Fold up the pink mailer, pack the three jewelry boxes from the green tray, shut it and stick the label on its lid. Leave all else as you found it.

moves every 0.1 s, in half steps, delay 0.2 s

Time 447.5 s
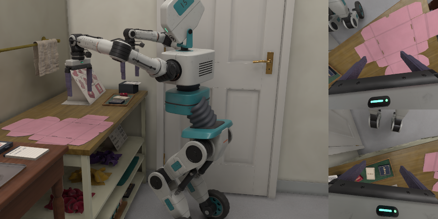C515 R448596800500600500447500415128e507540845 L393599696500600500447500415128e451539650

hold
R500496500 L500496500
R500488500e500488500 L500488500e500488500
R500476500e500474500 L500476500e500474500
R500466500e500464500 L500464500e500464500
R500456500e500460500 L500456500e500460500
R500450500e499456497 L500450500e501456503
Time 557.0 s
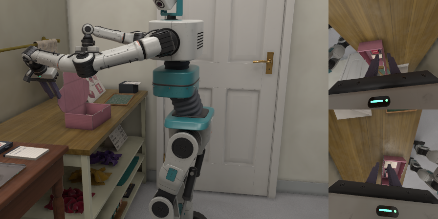C515 R391589748497598483595498470030e466538772 L370599671517582555404503526031e424548597

R497524496500498500500 L507526517499496502500
L504508505499490502500
R506498497500510500500 L505500498500480500500e511504458
R512498495500528500500 L511500497500468500500
R514500496500536500500 L514500499500464500500
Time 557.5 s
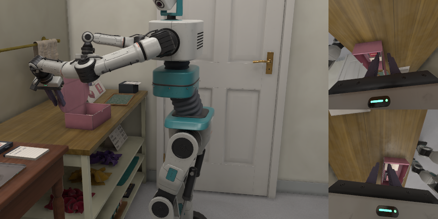C515 R391598747497598483595498470024e466541772 L373608677515582555403502523029e425553598

R513500493501538498500 L514500499500462500500
R511500492501538498500 L513500500498462499500
R509500491500538500497 L512500502498462499500
R508500489500538500500 L513500505499462497500
R508500489500538500500 L513500505499462497500
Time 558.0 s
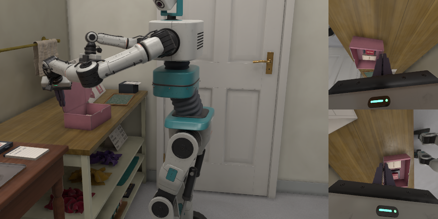C515 R394598745493599485581498442007e470544776 L376608676495582556401501490002e430555584

R508500489500538500506 L511500506500462500500
R507500490501538498500 L512500507500464500500
R506500489501538498500 L512500507498464499500
R507500488501538498500 L510500507498462499500
R507500488501538498500e498498499 L509500509500462500500
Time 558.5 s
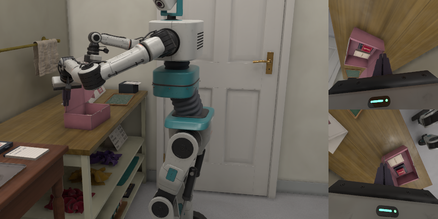C515 R396598742487599490555499417002e472546778 L379608677476583551411501455002e433556578

R505500487500538500500 L510500510500464500500
R503498486500538500500 L512500511498464499500e491508529
R502500483498538499500 L511500513498462499500e490510536
R500500484500538500500 L509500514498462499500e489512542
R500500484501536498500 L509500514500464500500
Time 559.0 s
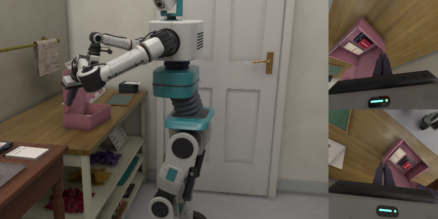C515 R398598739485599496522499402007e472547777 L382608679459583538433501426002e432558582

R499500486500536500500 L506500514500464500500
R499500486500538500500 L506500514498464499500
R499500486500538500500 L506500514498464499500
R498500487501536503500 L505502512499466502500
R508506489504522514500 L510506507503478515500
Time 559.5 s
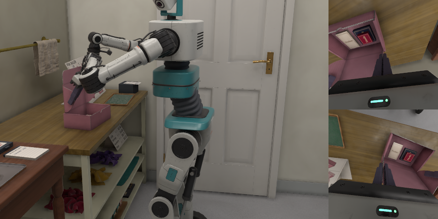C515 R398598735485599502486500401007e469548774 L384608683448583520464500407002e430562595

R521512491507506529500 L514512499507494529500
R528516495509498534500 L518514496507502533500
R528518495509496534500 L516514495507504533500e519522476
R525520495510496532500 L511518497506504535500
R523522494510494532500 L510518494504506534500
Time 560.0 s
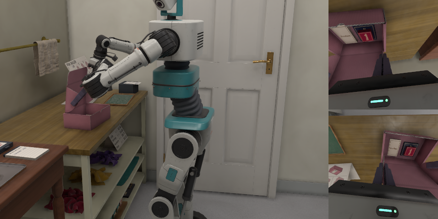C515 R401600733468594510470500405007e475553778 L387610683432571515479501402002e433569598

R523522494512494533500 L512518495504506534500
R521522495511494531500 L509516496503506533500
R513514498506494519500 L505510498500504521500
L501504498
R500500500500500500500
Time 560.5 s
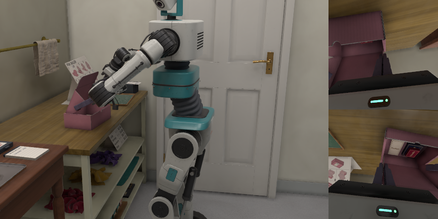C515 R408606732440578516475501403007e487561784 L390615682414545524473500404002e440576592

R498500499
R498500499500500500507
hold
hold
hold
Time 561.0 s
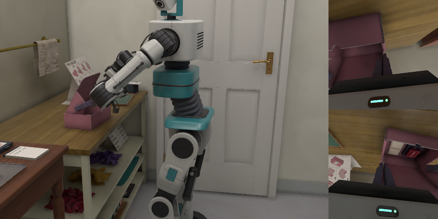C515 R408606732437576516476501403007e489562785 L390615682413543525473500404002e440576591

R504494500e496492503
R525468495500502500500e494484506
R545440488501500498516
R549418481507488490500
R544408478517472482500
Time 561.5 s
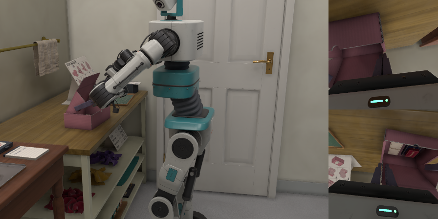C515 R410603731437576516476501403014e488560786 L390615682413543524473499404002e440576592

R527412476525458475500
R508422477529448470540e448418483
R493434476530442469500e453402486
R481444476528440469500e460408481
R465458477523438474500e468436476
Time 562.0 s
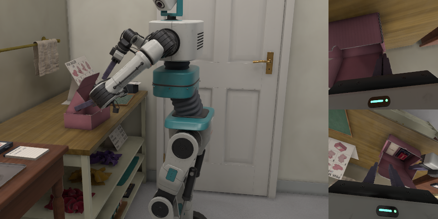C515 R419581725447584513507519402051e478545784 L390615682413543524473499404002e440576592

R451470476522438476500e467458469
R443480474521436477500e461466459
R439484474520434479500
R436486475520434479500
R439492479518438480500
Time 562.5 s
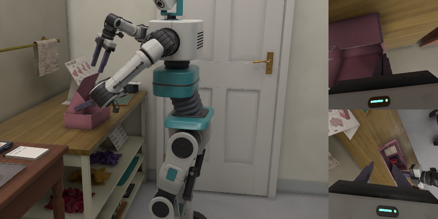C515 R409570718464593507565530430070e468528776 L390615682413543524473499404002e440576592

R456522485511456483500
R475546491507474488500
R488536496503488495500
R496512500
hold
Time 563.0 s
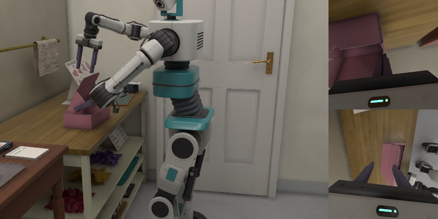C515 R396573713480598506594521472070e459525763 L390615682413543524473499404002e440576592

hold
R510508498499500497500
R518516496498500495500
R523522494498500492500
R523526494498500492500
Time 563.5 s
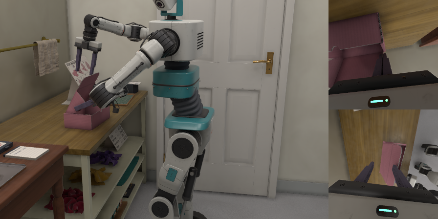C515 R396575713480598506594521474070e459526763 L390615682413543524473499404002e440576592

R521534495497500489500 L499500502500500500500
R519542494496500486500
R512548495496500486500
R506550497498500487500
R508550498498500490500
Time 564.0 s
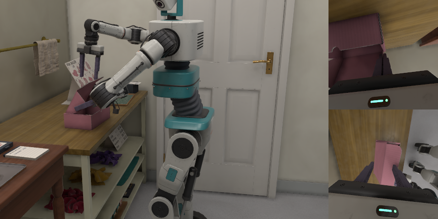C515 R402582711490599503596511473070e459530763 L390615682412541524473499404002e441577592

R508546498497500494500
R500542500498500495500
R490536502500500496482
R486532504499500497500
R486528504499500497478
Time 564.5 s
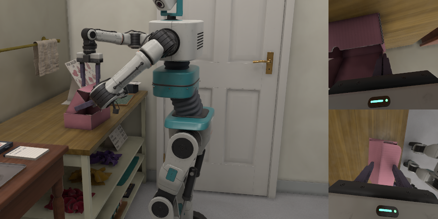C515 R404593711499600500596501473070e459536761 L390615682412541524473499404002e441577592

R487522502
R489518503
R493512501
R497510501500502500497
R498510499
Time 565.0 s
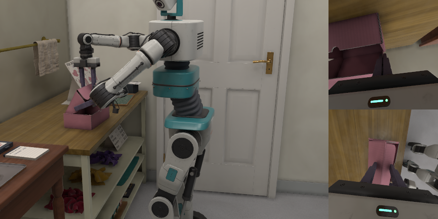C515 R401598712502600499596498473049e458538758 L390615682412542523473498404002e440576592

hold
hold
L502500501500500500512
hold
hold
hold
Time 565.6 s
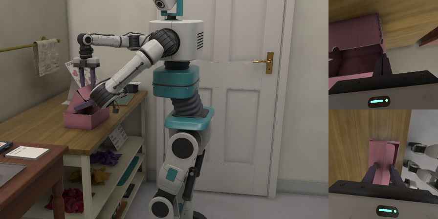C515 R400599712502600500596498473046e458538758 L390615682412542523474498404002e440577592

L514494494e498496495
L543480487e501498489
L567468481501500498500e508502486
L574460476500500496500e510506485
R500510500500498504500e505498512 L557460474502500488486e503496481
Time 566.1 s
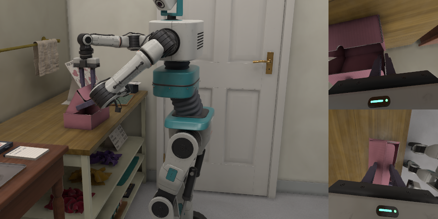C515 R400599712502600500596498473046e458538758 L395613681412542524473498404014e441576591

R499516502503496515500 L524464477504500475500
R504524502506496523500 L494466481505500469500
R511528501508498527500 L483472484505500466500
R517532498509500530500 L480476491505500464500
R520534497507500533500 L478482499507502465500
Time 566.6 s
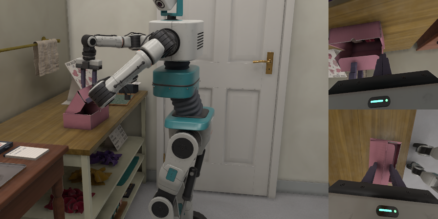C515 R401601712492600502596508475046e460539763 L406602675421555526473506404000e440573585

R520536497507500533500 L475492514507504465500
R517534498508500532500 L473502529509504466500
R514532496508500527500 L474512545511504467500
R511528497506500523500 L471520559511506467500e481492535
R508524498504500518500 L477532556510506473500e487498534
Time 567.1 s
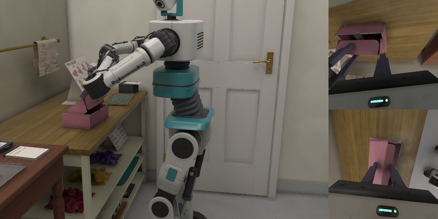C515 R406609711461592510589540477046e466545771 L399599677443576532475521405000e436565582

R505520498503500515500 L493546539508506481500
R504514497502500510500 L505542521506504489500
L504522509
hold
L500500500500500500500
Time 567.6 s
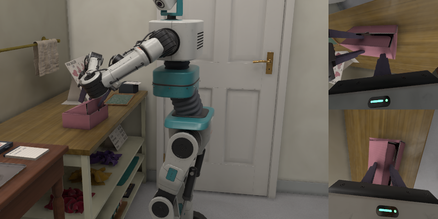C515 R408614710446583514580556479046e468550771 L395607689463584540477534409000e434566589

hold
hold
L495504502
R500502500500498500519 L491508504
L494506503
L497504501
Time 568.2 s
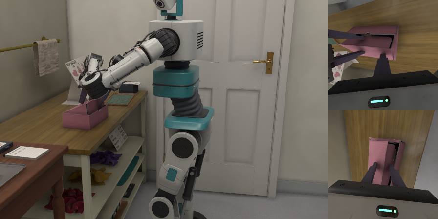C515 R408614710446583514580556479046e468550771 L395608689463584541477534409000e434566589

hold
R502496501
R518470496
R535444494500502500485
R539440512495510502500 L505510498
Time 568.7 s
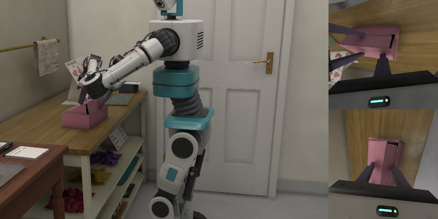C515 R408614710446583513580556480065e469550772 L394609690463583541477534409000e434567590

R534452534487516502500 L508518498
R523470555482522504500e546488559 L510528498
R512486566479526505500e557492562 L510530498
R508492570477526506500 L508530498
R506494569477526506500 L508530498
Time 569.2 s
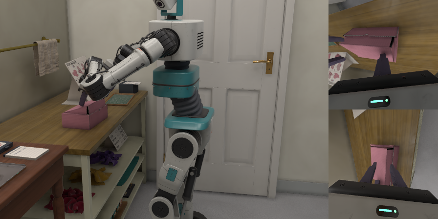C515 R417601718445583512575555463050e478545784 L396613689463583541477534409000e436569589

R507494567479526505500 L505530498
R506494565479524505500 L503528499
R506496557482520504500 L503522499
R505496546486516504500 L502516501
R503498524492510502500
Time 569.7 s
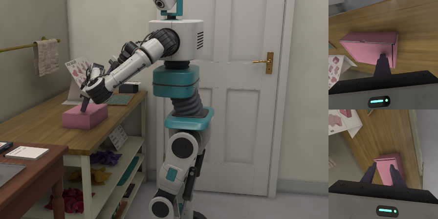C515 R419599735443582508562548438050e494544795 L397620689463583541477534409000e438571588

hold
hold
hold
hold
R497502501
hold
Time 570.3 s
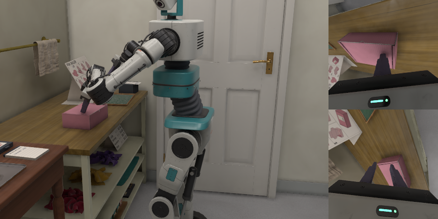C515 R420598741442582507555545430050e501544799 L397621689462583541477534409000e438572588

R497502501
hold
hold
R512500536504502500500 L498478499499500497500
R527500573510504503500 L488448498499500493500
R537498597513504505500 L454442496499504486500
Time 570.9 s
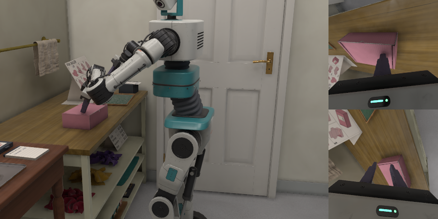C515 R420599742442581507555545430050e501544798 L397620689463583541477534409000e438572588

R541498606514504503500 L430462494497508476500
R541500610516504504500 L424480493498508474500
R542502613516504504500 L437488496499508477500
R544500612515504506500 L465494497500506487500
R542500613515504506500 L488496498
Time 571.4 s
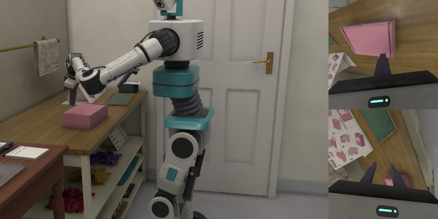C515 R430599770440577520551556435050e524537805 L383610687481589540478536409000e431563593

R542500613516506504500 L498500499
R542500613516506504500
R542502613516506504500e568472484
R540502612515504506500 Le496494498
R537502613515504506500
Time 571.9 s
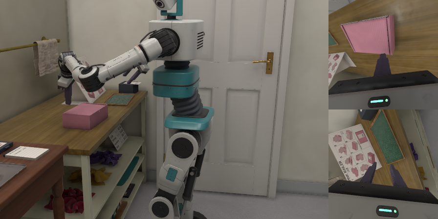C515 R442599801438571534545568442050e549526803 L380610687485590541478538410000e429561596

R539506614518506505500
R539510614518506505500
R537510613518506505500e520500493
R537510613518506505500e509510496
R533512613517506507500e504516500
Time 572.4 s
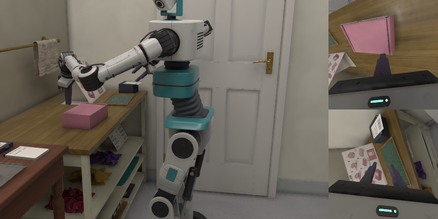C515 R453600833436561547539578451050e560520798 L380610687485590541478537410000e429560596

R530520614518506505500
R525526613520508506500
R518544607520508506500
R507554597518508505500
R491560563512504504500
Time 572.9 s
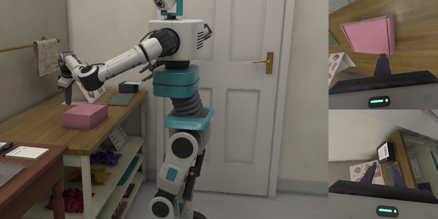C515 R462606864437549560532587463050e559526799 L380610687484590541478537410000e429560596

R479558530505502503500
R484538509
R493514501
hold
hold
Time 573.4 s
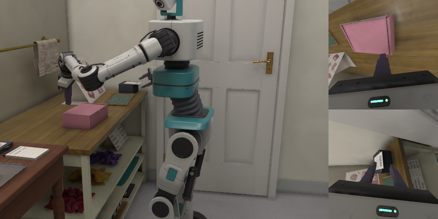C515 R460619876437543565529591469050e541532804 L380610687484590541478537410000e429560596

hold
hold
R483502516
R467502532e468516501
R461504536
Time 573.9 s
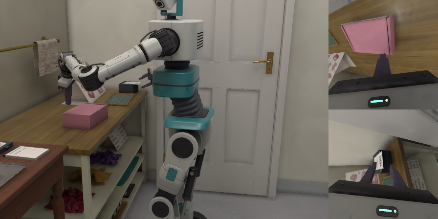C515 R459619877437543565529590469050e541532804 L380610687484590541478537410000e429560596

R470504531503500499500
R481500519
R494500508500500500500
hold
R500500500500500500460
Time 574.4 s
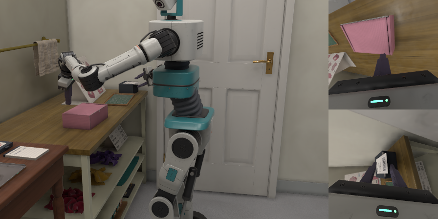C515 R451620884437542565530591470050e532537805 L380610687484590541478537410000e429560596

R501500498500500500460
R501500498500500500460
R500500500500500500460
R500500500500500500475
R500500500
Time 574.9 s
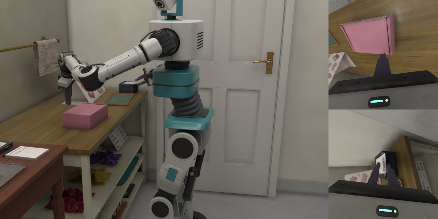C515 R451620884437542565530591470014e532537805 L380610687484590541478537410000e429560596

hold
hold
hold
hold
R508482498
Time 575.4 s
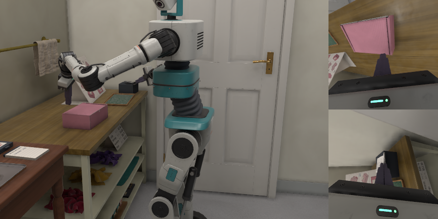C515 R451619884437541566529591471000e532537805 L380610687484590541478537410000e429560596

R514458496
R521438495
R526436494
R526442494
R522454493
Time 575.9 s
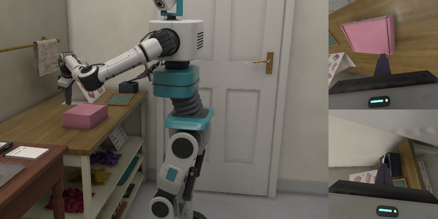C515 R455609883437542565530591470000e540532804 L380610687485590541478537410000e429560596

R512474495
hold
hold
R500500500
hold
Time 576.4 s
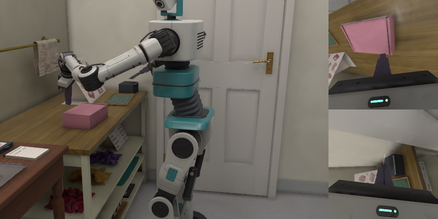C515 R458601882437542565530591470000e551529802 L380610687484590541478537410000e429560596

R501500498500500500540
R503508495500500500540
R507516488500500500540
R509522482500500500540
R513526480
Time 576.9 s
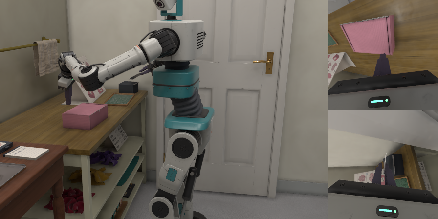C515 R459602881437542565530591470021e551529802 L380610687484590541478537410000e429560596

R513528480
R510532481
R500534487
R494536494
R491536500
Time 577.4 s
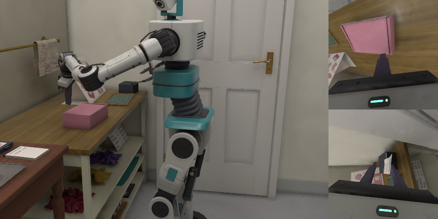C515 R462610876437542565530591470050e551529802 L380610687484590541478537410000e429560596

R490530502
R492524502
R494516503
R496508503
R500504500
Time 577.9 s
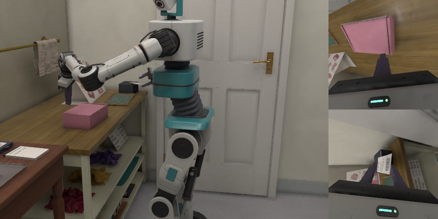C515 R459618876437542565530591470050e543532804 L380610687484590541478537410000e429560596

hold
hold
R500500500500500500460
R500500500500500500460
R500500500500500500460
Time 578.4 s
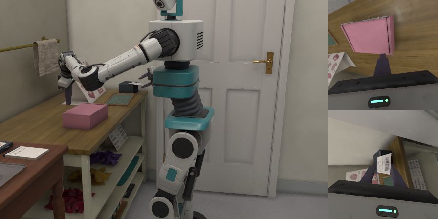C515 R459619876437542565530591470050e541533804 L380610687484590541478537410000e429560596

hold
R500500500500500500462
hold
hold
hold
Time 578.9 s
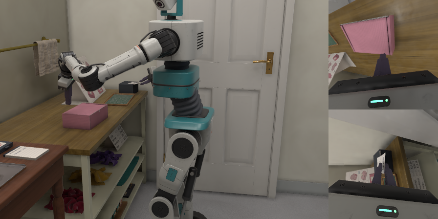C515 R459619876437542565530591470006e541533804 L380610687484590541478537410000e429560596

R500494500
R503468499
R506442494
R507434488
R504442484
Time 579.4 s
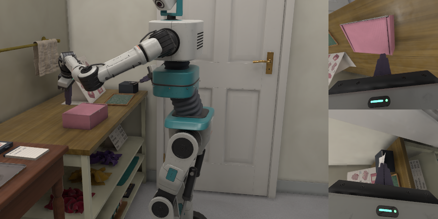C515 R460614876437542565530591470000e544532804 L380610687485590541478537410000e429560596

R501466489
R500488496
hold
hold
R465490486498496508500
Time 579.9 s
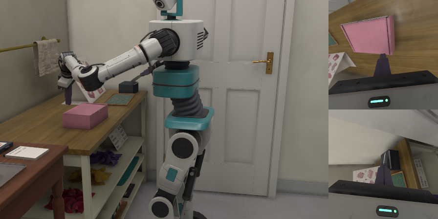C515 R460604873437542565530591470000e554528801 L380610687484590541478537410000e429560596

R429478471495492518500
R408472460495488522500
R403468457494488524500
R401466452491488520500
R401466447491490518500
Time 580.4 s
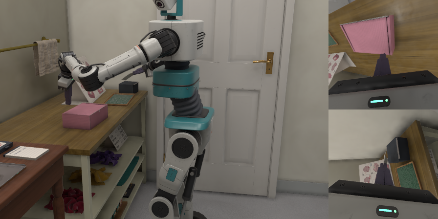C515 R445599866428536559520593468000e549529803 L380610687484590541478537410000e429560596

R404468442488490514500
R410468436486490509500
R416468428485492503500
R422468422485494499500
R431472413484496492500e457484504 Le499500502
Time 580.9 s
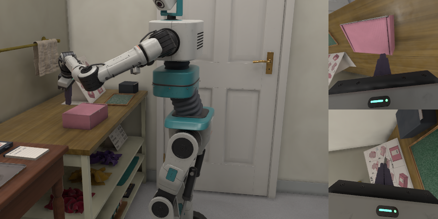C515 R418590850418532548511591459000e538531805 L380610687484590541478537410000e429560596

R438474408482498486500
R446478401483498482500
R457486393483498477500
R465490391484500475500
R474492388486500475500e433466489
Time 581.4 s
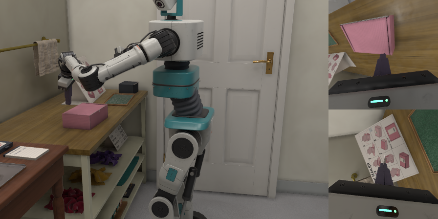C515 R401583825422548540522581446000e526527805 L380610687484590541478537410000e429560596

R482496386488500476500e427466484
R489500385492502477500e425466478
R494506384495502479500e424470473
R498508385497500480500
R502512386500500484500
